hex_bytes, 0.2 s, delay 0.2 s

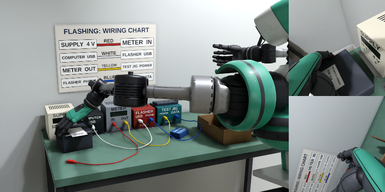R 292 150 1351, -95 -11 28, 22 39 89, 96, tips 15 -12 123, 21 106 124, 4 106 125, -13 107 122, -28 104 102. L -278 465 1243, -10 97 22, 92 1 39, 96, tips 20 16 120, 22 -118 118, 4 -114 122, -12 -114 117, -28 -113 96. Base. Camera 527, 0 25 97, 100 0 0

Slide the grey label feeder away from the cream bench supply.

8008008008008008000008008008008008008008008008008008008008008008007D591C7F5800800800000800800800800800800800800800800800800800800800800800800
